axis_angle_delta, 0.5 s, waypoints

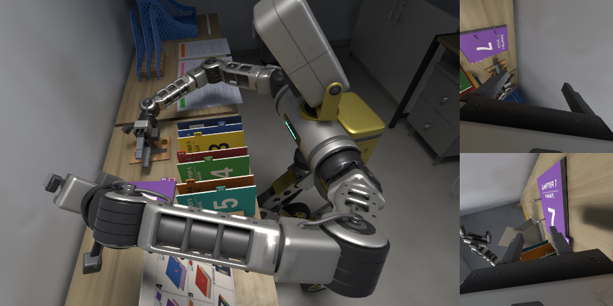R 563 -125 90, 22 94 -27, -6 -27 -96, 54. L 600 164 331, 53 -69 -49, 64 -6 77, 110. Base. Camera 382 503 728, -12 -67 -74, -97 23 -5

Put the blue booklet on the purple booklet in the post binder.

right position: -5.1 -0.4 7.0; rotation: -0.98 0.18 0.08 26.0; gripper: 3.0
left position: 0.0 0.0 0.0; rotation: 0.49 0.17 -0.86 0.2
base: 0.0 0.0 0.0
